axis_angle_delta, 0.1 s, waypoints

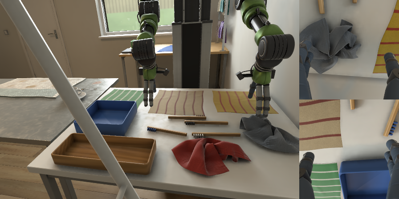R 459 -176 106, 0 0 -100, 100 0 0, 126, tips 0 -75 146, 12 74 147, -12 74 147. L 513 243 105, 0 0 -100, -100 0 0, 126, tips 0 75 145, 12 -74 147, -12 -74 147. Base. Camera 1224 -8 451, -88 -21 -42, -19 98 -7

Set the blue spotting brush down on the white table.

right position: -0.1 0.0 0.0; rotation: 0.08 -1.00 -0.02 0.1
left position: 0.0 0.0 0.0; rotation: 0.08 -1.00 0.01 0.1
base: 4.4 0.0 0.0
